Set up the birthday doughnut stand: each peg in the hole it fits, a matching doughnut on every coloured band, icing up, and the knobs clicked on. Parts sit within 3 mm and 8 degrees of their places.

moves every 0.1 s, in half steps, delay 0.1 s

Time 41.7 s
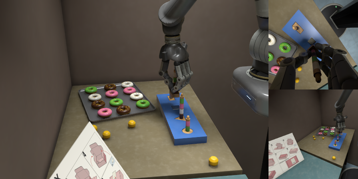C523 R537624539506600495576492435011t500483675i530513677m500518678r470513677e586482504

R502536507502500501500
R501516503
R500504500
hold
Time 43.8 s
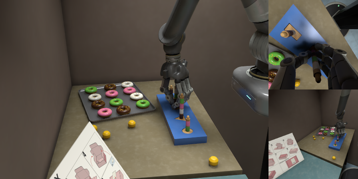C523 R538640540506600495576492435011t500483675i530513677m500518678r470513677e571488504

Rt500501500m500499500
Rt500498500i500502500m500502500r500502500
Rt500497500i500503500m500503500r500503500
Rt500496500i500505500m500504500r500505500
Rt500494500i500507501m500505500r500506501
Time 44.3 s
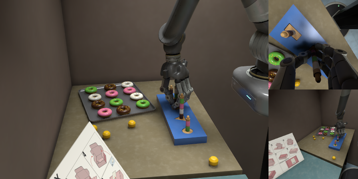C523 R538640540506600495576492435015t500481675i530515677m500520678r470515677e571488504

Ri500506501m500503500r500506501
Rt500496501i500505501r500505501
Rt500497500
hold
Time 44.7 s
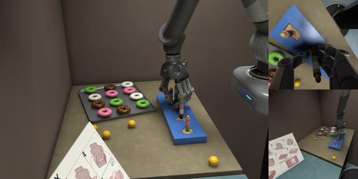C523 R538640540506600495576492435025t500475676i530522678m500523678r470522678e571488504

hold
Rr500501500
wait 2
R500490500
R500476500
R500454500
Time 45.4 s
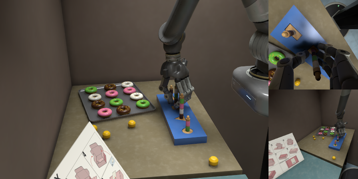C523 R538637540506600495576492435025t500475676i530523678m500523678r470523678e574487504

R499434497
R498418488
R494410478t500495500i500505500m500504499r500505500
R487412461t500487500i500513500m500513499r500513500
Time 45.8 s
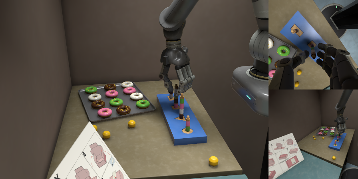C523 R537620537506600495576492435026t500474676i530523678m500524678r470524678e592480505

R482424441t500479500i500520500m500519500r500520500
R478444425499498497500t500482500i500518500m500518500r500518500
R474464413i500512500
R472482403m500506500
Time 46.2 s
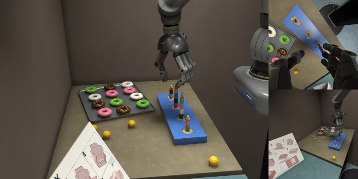C523 R532607522506600495576492436064t500455676i530543678m500543678r470543678e604478509

R472494401
R474500402
R473502405
R475504415
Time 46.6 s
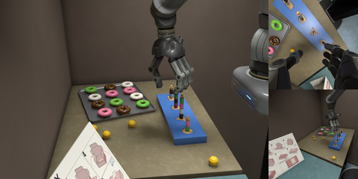C523 R526606501507600495576492436068t500453676i530545678m500545678r470545678e600479503

R479502427
R486500449
R492500471
R496500488
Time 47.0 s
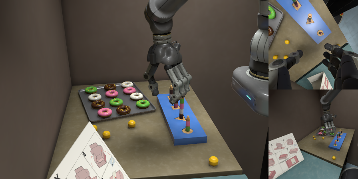C523 R522607489507600495576492436069t500453676i530545678m500545678r470545678e597480498

R499500497
R500500500500498500500
hold
B500500499
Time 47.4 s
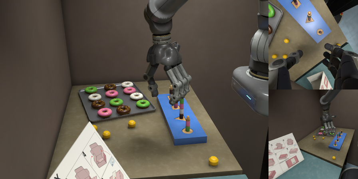C523 R522607488507600495577492436069t500453676i530545678m500545678r470545678e597480498

B500500492
B500500478
B501500461
R500500504 B501500448
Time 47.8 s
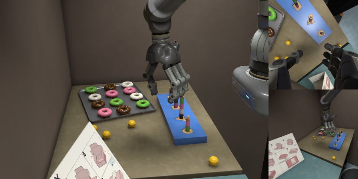C523 R521607493507600495574492433069t500453676i530545678m500545678r470545678e597480499

B501500439
B501500433
R500500500500502500500 B501500431
B501500434
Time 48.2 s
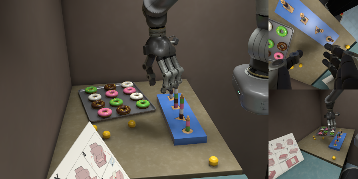C523 R520607518505600494557492418069t500453676i530545678m500545678r470545678e594480508

B501500441
B501500451
B501500464
B501500479
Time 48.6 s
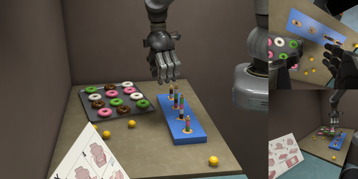C523 R522607535504600493544491410069t500453676i530545678m500545678r470545678e594480513

R499500497
R500500496500498500500 B500500499
R501500498 B500500499
B500500496
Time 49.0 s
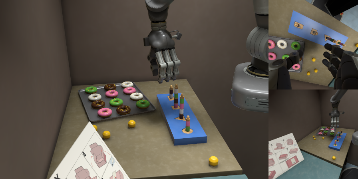C523 R522607536504600492543491410069t500453676i530545678m500545678r470545678e594480514

B500500494
B500500493
B500500491
B500500490
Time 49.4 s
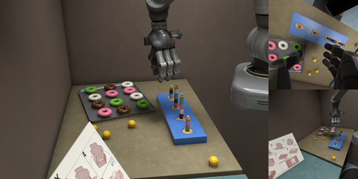C523 R523607539504600492541491409069t500453676i530545678m500545678r470545678e594480515

B500500489
B500500488
B500500487
B500500486
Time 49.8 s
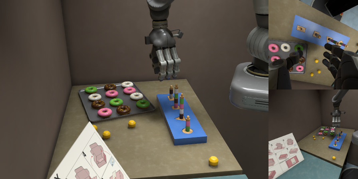C523 R524607542504600492538491408069t500453676i530545678m500545678r470545678e594480516

B501500485
B501500484
B500500483
B500500483
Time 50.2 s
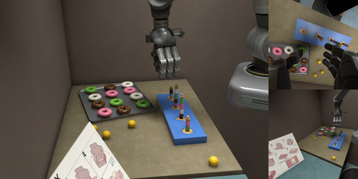C523 R525607548504600492533491406069t500453676i530545678m500545678r470545678e594480518

B500500483
B500500483
B500500483
B501500483
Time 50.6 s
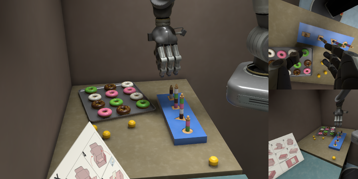C523 R528607553503600492528491404069t500453676i530545678m500545678r470545678e595480520

B501500483
B500500483
B500500483
B500500484
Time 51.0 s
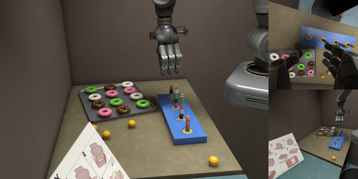C523 R530607559503600492523491403069t500453676i530545678m500545678r470545678e595480521

B500500485
B500500486
B501500487
B501500488
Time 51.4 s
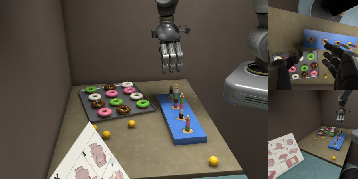C523 R532607563502600492519491402069t500453676i530545678m500545678r470545678e596480523

B500500489
B500500490
B500500491
B500500493
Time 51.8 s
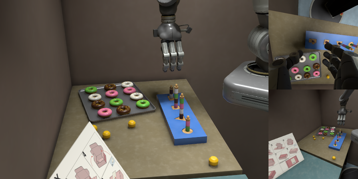C523 R534607566502600492516491402069t500453676i530545678m500545678r470545678e596480524

B500500494
B500500496
B500500497
hold
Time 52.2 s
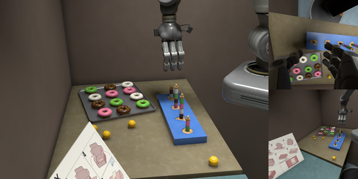C523 R534607567502600492514491401069t500453676i530545678m500545678r470545678e596480525

hold
hold
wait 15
R493506497
R481516493500504500500
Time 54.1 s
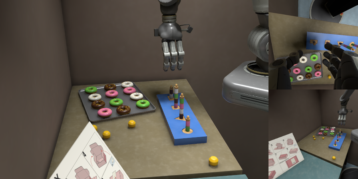C523 R534607567502600492514491401069t500453676i530545678m500545678r470545678e596480525

R465532486503510499500
R449544482505514498500
R438556478505518498500
R429562472505522498500
